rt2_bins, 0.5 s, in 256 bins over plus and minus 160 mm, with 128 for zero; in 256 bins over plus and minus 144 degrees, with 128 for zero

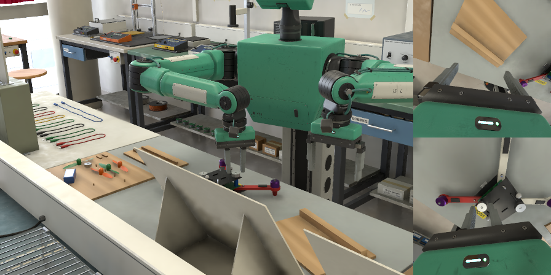R 510 61 87, 0 0 -100, 66 -75 0, 30. L 564 384 171, 0 0 -100, -3 -100 0, 110. Base. Camera 1688 825 680, -76 -56 -33, -58 81 -4

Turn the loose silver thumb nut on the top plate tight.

0 128 128 122 128 128 151 184 128 128 128 128 128 128 0 128 128 128
